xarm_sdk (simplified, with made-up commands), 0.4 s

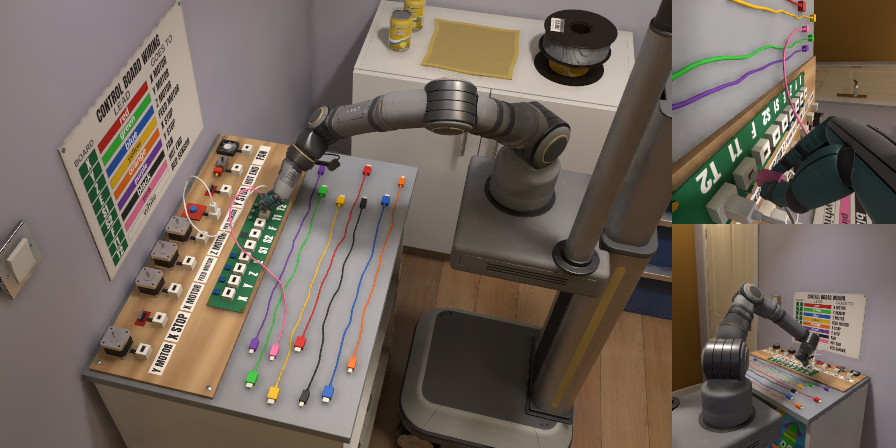R 583 158 916, 65 2 -76, -3 100 0, 3, tips 14 28 105, 13 50 106, 6 37 56. Base. Camera 173 1101 1960, 17 -65 -74, -97 -26 0
arm.set_servo_cartesian([582.6, 158.1, 916.3, -179.8, 40.9, -178.3])
arm.set_gripper_position(28)
arm.move_thumb(13.5, 28.3, 104.7)
arm.move_index(13.2, 49.7, 105.6)
arm.move_middle(5.6, 37.3, 55.8)
base.move(0.0, 0.0, 0.0)

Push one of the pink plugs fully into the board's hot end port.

arm.set_servo_cartesian([582.8, 157.3, 910.8, -181.9, 41.4, -180.1])
arm.set_gripper_position(0)
arm.move_thumb(13.8, 35.0, 102.8)
arm.move_index(14.1, 43.5, 103.7)
arm.move_middle(5.5, 37.4, 56.0)
base.move(0.1, -0.1, 0.0)
